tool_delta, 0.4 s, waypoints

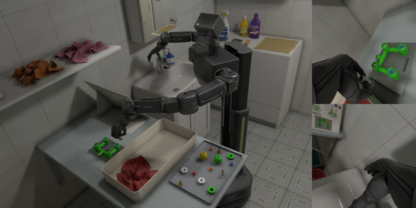R -101 831 1855, 0 100 0, -99 0 15, 81, tips 13 -10 103, 18 89 104, 3 90 105, -11 90 102, -24 88 86. L -303 902 1059, -1 100 0, 93 1 37, 3, tips 14 -26 90, 15 -47 92, 6 -37 56, -8 -34 50, -18 -34 45. Base. Camera 1038, -6 55 83, 99 11 0

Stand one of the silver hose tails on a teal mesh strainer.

R500501501500500500500t500500500 L548478545500501501498t500496499i501503498m500500500r500501501l500500500 B500500500
